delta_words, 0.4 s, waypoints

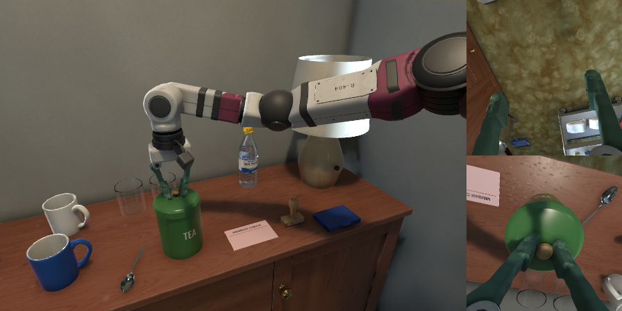R -143 341 533, 0 100 0, -95 0 -32, 16. L 38 363 -150, 0 100 0, 37 0 -93, 100. Camera 506, -1 43 90, 100 2 0

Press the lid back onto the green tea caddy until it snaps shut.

R down 12 tipaway 0 close 16 L right 0
